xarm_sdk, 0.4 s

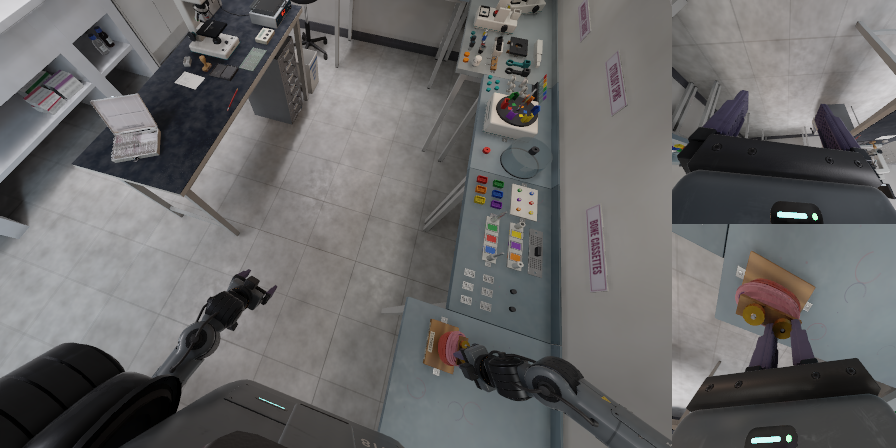R 214 -380 183, 0 0 -100, -80 -60 0, 22. L 230 291 183, 44 5 -90, 19 97 15, 94. Base. Camera 213 18 984, 34 11 -93, 32 -95 0
right.set_servo_cartesian([214.2, -380.0, 183.0, -180.0, 0.2, -53.4])
right.set_gripper_position(200)
left.set_servo_cartesian([230.3, 291.3, 183.4, 170.8, 24.7, 165.3])
left.set_gripper_position(850)
base.move(0.0, 0.0, 0.0)

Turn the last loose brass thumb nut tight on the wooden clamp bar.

right.set_servo_cartesian([218.9, -378.1, 182.4, -180.2, 0.1, -89.9])
right.set_gripper_position(336)
left.set_servo_cartesian([230.3, 291.2, 183.4, 170.8, 24.7, 165.3])
base.move(-0.1, 0.0, 0.0)
